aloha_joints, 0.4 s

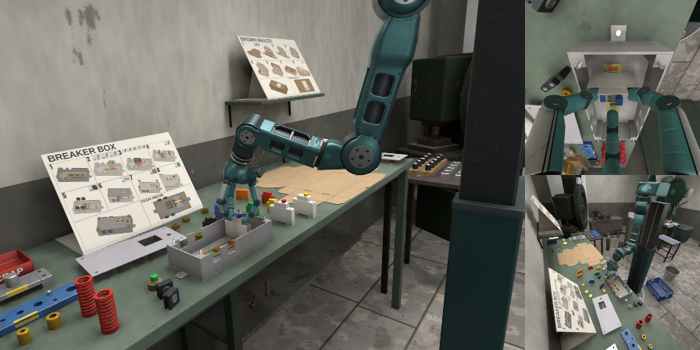R joints -26 7 104 -22 -84 -119, 442 164 80, 2 25 -97, -84 53 12, 38, tips 0 -31 152, 28 16 152, -15 9 148. Torso joints 811. Base. Camera -153 810 433, 58 -77 -27, -80 -59 -6
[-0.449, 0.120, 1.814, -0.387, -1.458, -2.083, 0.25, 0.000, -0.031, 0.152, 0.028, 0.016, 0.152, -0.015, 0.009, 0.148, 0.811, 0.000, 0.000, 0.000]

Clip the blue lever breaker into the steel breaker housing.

[-0.450, 0.117, 1.785, -0.387, -1.435, -2.070, 0.15, 0.000, -0.021, 0.149, 0.016, 0.009, 0.148, -0.015, 0.009, 0.148, 0.811, 0.000, 0.000, 0.001]
